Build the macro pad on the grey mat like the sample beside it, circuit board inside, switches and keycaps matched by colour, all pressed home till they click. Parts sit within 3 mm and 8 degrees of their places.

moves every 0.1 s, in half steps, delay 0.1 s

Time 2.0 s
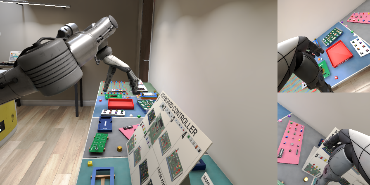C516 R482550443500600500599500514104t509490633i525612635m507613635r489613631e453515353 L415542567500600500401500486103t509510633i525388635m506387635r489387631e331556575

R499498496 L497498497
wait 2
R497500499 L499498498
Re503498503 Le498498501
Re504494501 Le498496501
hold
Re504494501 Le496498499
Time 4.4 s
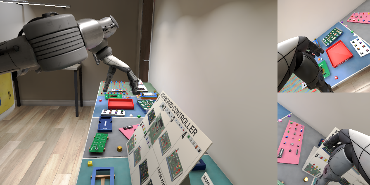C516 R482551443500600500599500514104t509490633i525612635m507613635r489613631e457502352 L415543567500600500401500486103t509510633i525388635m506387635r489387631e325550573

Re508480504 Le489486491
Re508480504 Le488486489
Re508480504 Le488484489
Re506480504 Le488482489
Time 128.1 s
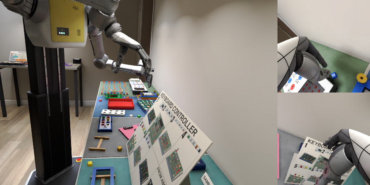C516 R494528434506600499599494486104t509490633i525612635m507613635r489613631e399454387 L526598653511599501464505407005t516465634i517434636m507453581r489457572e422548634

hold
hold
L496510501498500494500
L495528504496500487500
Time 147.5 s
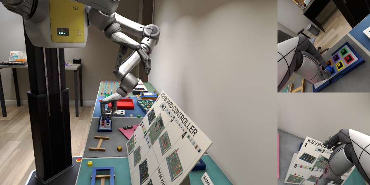C516 R494528434506600499599494486104t509490633i525612635m507613635r489613631e399454387 L461606489497598482599506516003t516465634i518438636m507453573r489455565e515494553

Lt499495499
Lt499495499
Lt499496499
L499498503t499498499i500502499
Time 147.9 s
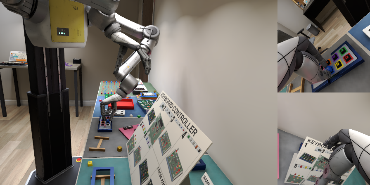C516 R494528434506600499599494486104t509490633i525612635m507613635r489613631e399454387 L461607489497598482599506516003t516465635i518438636m507453573r489455565e515494552

L501498504t500501500i500499500
hold
L501494502t500501500i500499500
L501488502t500501500i500499500
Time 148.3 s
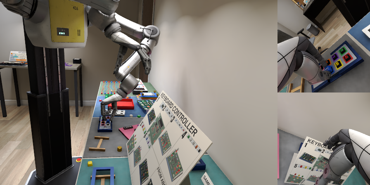C516 R494528433506600499599494486104t509490633i525612635m507613635r489613631e399454387 L462607489497598482599506516004t516466635i518437636m507453573r489455565e515494553

L499482503t500502500i500498500e503484495
L497484503t499504500i499496500e502486493
Lt500502500i499495500m500500502r500501502e501494496
Lr500501504
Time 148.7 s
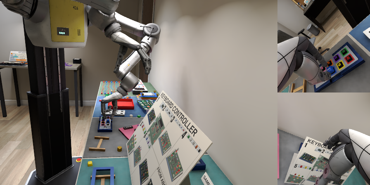C516 R494528434506600499599494486104t509490633i525612635m507613635r489613631e399454387 L462604489498598482599506516008t515468635i517435636m507453573r489455565e516491552

Lt500499500m500500502r500501504
Lt501498500i500501500m500500506r500500504
L497498499512500498500t501494500i500505500
L499498496531500498500t501494500i500506500
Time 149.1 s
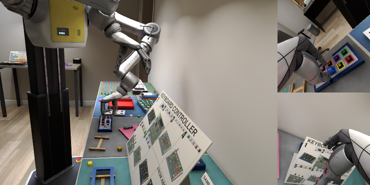C516 R494528434506600499599494486104t509490633i525612635m507613635r489613631e399454387 L462604489498598482599505516009t515468635i517431636m507453577r489457570e516491552

L498498494534500499500t501494500i501506500
L499498496519500500500t501495500i501506500
Lt501495500i501506500
Lt501495500i501506500
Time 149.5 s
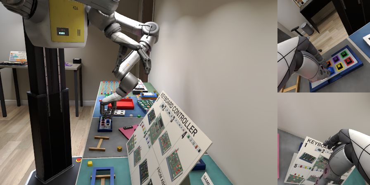C516 R494529433506600500599494486104t509490633i525612635m507613635r489613631e399454387 L462604489498600500599502517000t517460635i518440636m507453581r489456572e514490544

Lt501495500
L497500503t500497499i500505499m500500499
L496508501t501492497i501509497m500500497r500500498
L498518501t501495498i501505498m500500496r500500497
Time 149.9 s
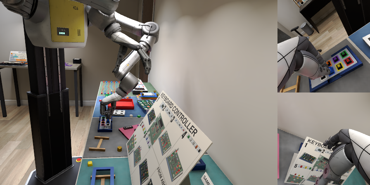C516 R494528434506600499599494486104t509490633i525612635m507613635r489613631e399454387 L462604489498600500599502517000t517457635i518444636m507453580r489456572e514490544

L499524503t501494498i501505498m500500496r500500497
L499524503t501490497i501509497m500500497r500500497
L499526504t501488496i502514495m500500497r500500497
Lt501487496i502513495m500500497r500500497
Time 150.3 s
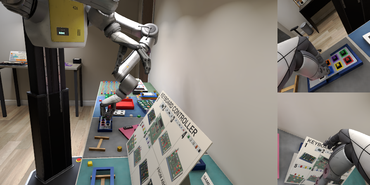C516 R494528434506600499599494486104t509490633i525612635m507613635r489613631e399454387 L462606489498600500599502517000t517456634i518445635m507453575r489456568e513493544

Lt501488496m500500497r500499497
Lt501488496m500500497r500499497
Lt501488496m500500497r500499497
L499510504t501491497i502510497m500500499r500500499
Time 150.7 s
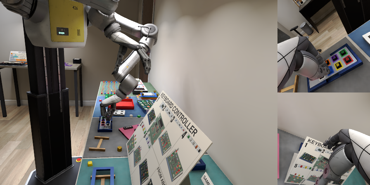C516 R494528434506600499599494486104t509490633i525612635m507613635r489613631e399455387 L462606489499600500599502517000t517456634i518445635m507453572r489455564e513493544

L499492504t499500499i500499499m500500504r500501504
L499478503t498510500i498488500m500501508r500501506
L499468503t498513500i498485500m500501508r500501506e506476500
L507462515500496500500m500500502r500500505e512466511
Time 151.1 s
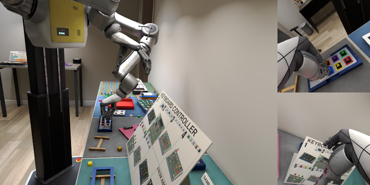C516 R494529433506600500599494486104t509490633i525612635m507613635r489613631e399455387 L462605489498600500599502517000t517459634i518442635m507453575r489456566e514491545

L524456532500492500500m499500502e520460535
L546464556498486501500m499499502e527468573
L569480578499478503500e527482605
L580496593499474504500m500500501e521496624
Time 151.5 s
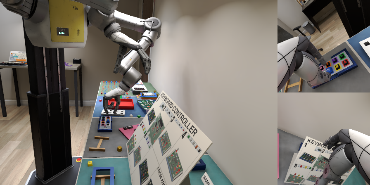C516 R494528433506600500599494486104t509490633i525612635m507613635r489613631e399454387 L467597495499600499597502522011t515469634i516430636m507453579r489456571e518482551

L585502596499472504500e512502629
L580512591499474503500
L573530583501476502500
L556540565500482500500
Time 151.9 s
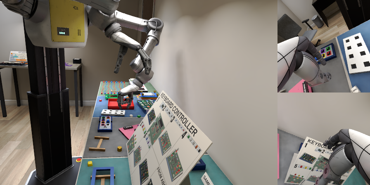C516 R494528434506600499599494486104t509490633i525612635m507613635r489613631e399454387 L484597513496600497591505540012t515470634i516429636m507453580r489456571e521482577

L536542543500488500500e489538535
L518530521500494500500
hold
hold
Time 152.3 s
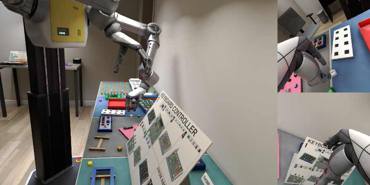C516 R494528434506600499599494486104t509490633i525612635m507613635r489613631e399454387 L493605523495600497587506549012t515470634i516429636m507453580r489456571e519488588

L497498499
hold
L496510501500498500500
L497528503500496500500
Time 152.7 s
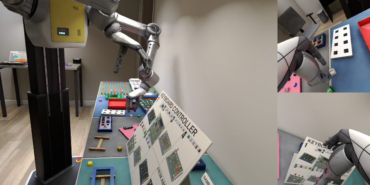C516 R494528434506600499599494486104t509490633i525612635m507613635r489613631e399454387 L493606523495600497587505549012t515470634i516429636m507453580r489456571e519488588

L497536503
L496532501
L498518501
L496506501
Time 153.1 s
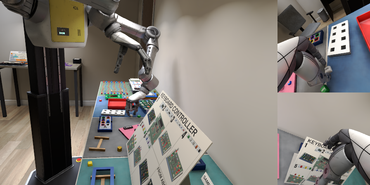C516 R494528434506600499599494486104t509490633i525612635m507613635r489613631e399454387 L493613523495600497586506550012t515470634i516429636m507453580r489456571e517495588

hold
L498500501
Li500501500
Lt500497501i500505500
Lt500496501i500506500
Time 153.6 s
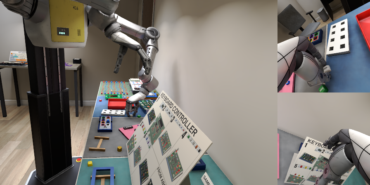C516 R494528434506600499599494486104t509490633i525612635m507613635r489613631e399454387 L493613524495600497586505551010t515469634i516431636m507453580r489456571e517495588

Lt501495500i501506500
Lt501493500i501506500
Lt501493500
Lt500497499i500503499
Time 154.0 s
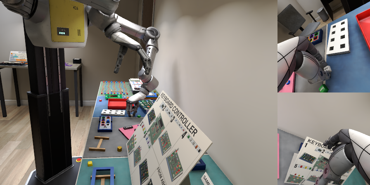C516 R494528434506600499599494486104t509490633i525612635m507613635r489613631e399454387 L493613523496600497586505551004t516465635i517436636m507453580r489456571e517494588

Lt501494498i501506498m500500497r500500498
Lt501495498i501505498r500500497
L496498501t501492498i501507498m500500496r500500497
L496496501t501492498m500500497r500500497
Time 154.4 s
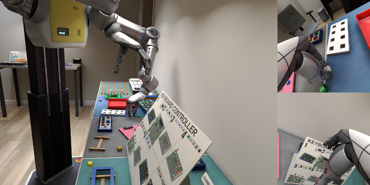C516 R494528434506600499599494486104t509490633i525612635m507613635r489613631e399454387 L493613523496600497586505551003t516464635i518438636m507453578r489456569e517495588

L498490501t501492498m500500497r500500497
L498482501
L498472501t501493498m500500497r500499498e506476500
L496464501e508470499
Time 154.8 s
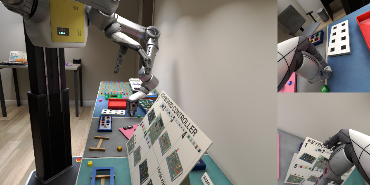C516 R494528434506600499599494486104t509490633i525612635m507613635r489613631e399454387 L493610524496600497586505550002t516464635i517438636m507453574r489456565e518492588

L492456490500502500500e509466490
L479450475500506500500
L465448453500512500500
L452452434502516499500
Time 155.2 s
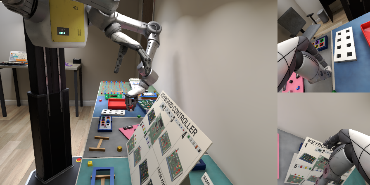C516 R494528434506600499599494486104t509490633i525612635m507613635r489613631e399454387 L490600519496600497588505547002t516464635i517438636m507453573r489455565e520484584

L442466423502520499500e506488413
L438484416500522500500e499504399
L434496412500524500500e491518399
L436498412500522500500e484524398
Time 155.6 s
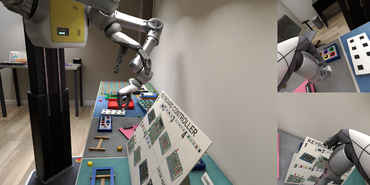C516 R494528434506600499599494486104t509490633i525612635m507613635r489613631e399454387 L479596504496600498594505535002t516464635i517438636m507453573r489455565e521482570

L438500416498522501500e479524400
L439504419498522501500
L450512433500518500500
L463522453500512500500
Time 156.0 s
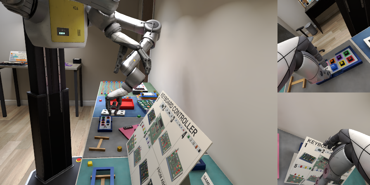C516 R494528433506600499599494486104t509490633i525612635m507613635r489613631e399454387 L466597485495600500598505518002t516464635i517438636m507453573r489455565e515488546

L480520477
L492510494497502499500
hold
hold
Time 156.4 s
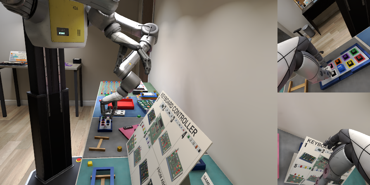C516 R494528433506600499599494486104t509490633i525612635m507613635r489613631e399454387 L463600482495600499599505515002t516464635i517438636m507453573r489455565e513492543

L501498502
hold
L498502501
L496518501503498501500
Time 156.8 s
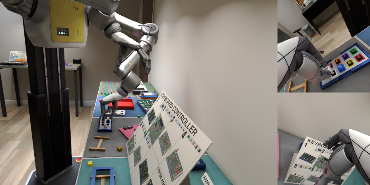C516 R494528433506600499599494486104t509490633i525612635m507613635r489613631e399454387 L463600482495600499599505516002t516464635i517438636m507453573r489455565e513492543

L496532501503496501500
L496530501e487530494
L498520501500498500500e490522497
L499510503e494512496
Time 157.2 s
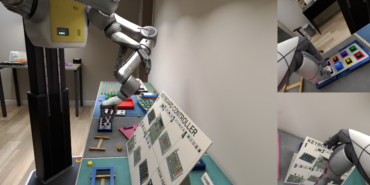C516 R494528433506600499599494486104t509490633i525612635m507613635r489613631e399454387 L463606482494600500598505517002t516464635i517438636m507453573r489455565e511496542

hold
hold
Lt500493498
L501498502t500497499i500503499
Lt500501500i500499500
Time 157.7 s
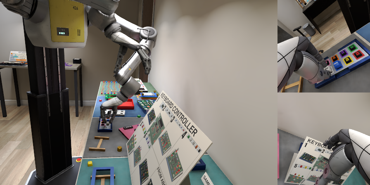C516 R494528433506600499599494486104t509490633i525612635m507613635r489613631e399454387 L463607482494600500598505518002t516464635i517438636m507453573r489455565e511497542

L501496502
L501492502
L501486502t500501500i500499500
L499482503t500502500i500498500
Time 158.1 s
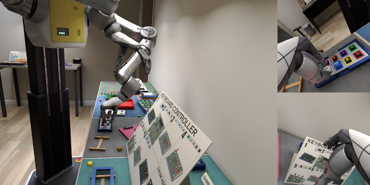C516 R494528433506600499599494486104t509490633i525612635m507613635r489613631e399454387 L463606482494600500598505518004t516465635i517436636m507453573r489455565e511497542

L499486503t499504500i499495500m500500501r500500501
Lm500501503r500501503
Lt500501500m500501504r500501505
Lm500501504
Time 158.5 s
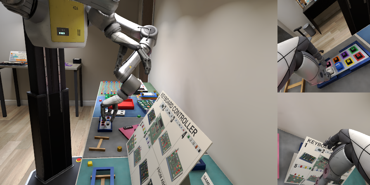C516 R494528433506600499599494486104t509490633i525612635m507613635r489613631e399454387 L463604482495600500598505518010t515469635i517432636m507453575r489456567e512495542

Lt501496500i500504500m500499505r500500504
L497498503499500496500t501493500i501507500
L497498503499500492500i501507500
Lt501494500i501507500
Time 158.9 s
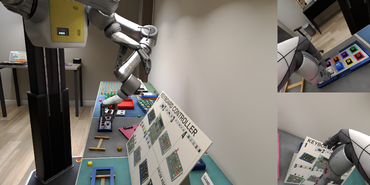C516 R494528433506600499599494486104t509490633i525612635m507613635r489613631e399454387 L463604482495600500598505518005t516465635i517435636m507453580r489456571e512494542

L499498503499500496500t501495500i501507500
L499498503t501495500i501506499
Lt501495500i500504499
L499500503t500498499i500503499
